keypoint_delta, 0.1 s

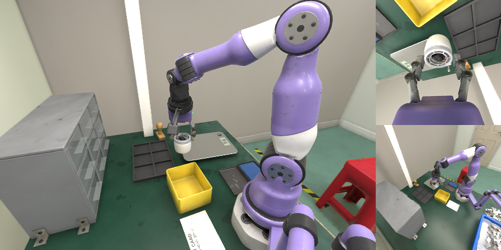R -17 294 464, 3 97 23, -99 0 11, 53. Camera 434, 0 48 88, 100 0 0

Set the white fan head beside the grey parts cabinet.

R474500454483500504509500492
